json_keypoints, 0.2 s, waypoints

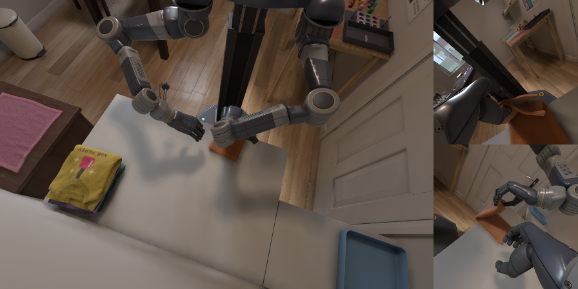R 367 -190 871, 2 17 -98, 10 98 17, 44, tips 15 17 124, 21 76 125, 4 76 125, -13 77 122, -27 80 109. L 308 -17 882, -24 7 -97, 93 -25 -25, 0, tips 16 -42 122, 21 -58 126, 4 -57 125, -13 -52 122, -27 -53 109. Base. Camera 753 -114 1615, -41 4 -91, -7 99 7
{"right": {"points": [365.0, -211.0, 988.9, 363.8, -221.6, 865.1, 370.2, -159.0, 876.2], "thumb": [15.0, 17.3, 124.5], "index": [21.0, 76.0, 125.5], "middle": [4.2, 76.4, 125.3], "ring": [-12.7, 77.4, 121.6], "little": [-27.1, 79.6, 108.8]}, "left": {"points": [337.2, -25.9, 997.9, 317.5, -20.0, 879.3, 298.3, -14.9, 884.5], "thumb": [16.0, -41.9, 122.2], "index": [21.0, -58.0, 125.6], "middle": [4.4, -56.7, 125.0], "ring": [-12.8, -52.1, 121.7], "little": [-27.3, -53.5, 109.2]}, "base": [0.0, 0.0, 0.000]}

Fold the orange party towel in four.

{"right": {"points": [364.8, -210.9, 988.3, 363.7, -221.5, 864.5, 370.1, -158.7, 875.7], "thumb": [14.8, 17.7, 124.4], "index": [21.0, 75.8, 125.5], "middle": [4.2, 75.9, 125.3], "ring": [-12.7, 77.8, 121.5], "little": [-27.2, 79.7, 108.8]}, "left": {"points": [355.1, -30.8, 988.0, 329.8, -22.8, 870.6, 311.4, -17.6, 876.6], "thumb": [16.5, -52.6, 118.3], "index": [20.5, -48.6, 122.0], "middle": [3.9, -53.5, 123.4], "ring": [-12.8, -52.4, 121.7], "little": [-27.4, -53.4, 109.2]}}
